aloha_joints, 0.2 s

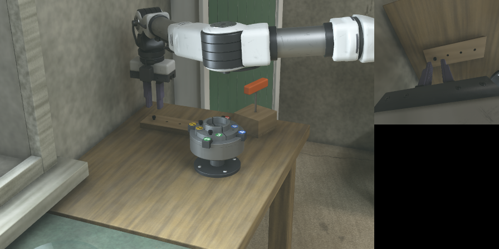R joints -1 87 94 70 92 86 46, 761 -347 65, 0 1 -100, -90 43 1, 22. Torso joints 662. Base. Camera 695 1112 687, -1 -90 -43, -100 3 -3
[-0.024, 1.515, 1.639, 1.226, 1.602, 1.496, 0.806, 0.20, 0.662, 0.000, 0.000, 0.000]

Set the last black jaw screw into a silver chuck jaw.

[-0.010, 1.501, 1.647, 1.203, 1.615, 1.477, 0.814, 0.20, 0.662, 0.000, 0.000, 0.000]
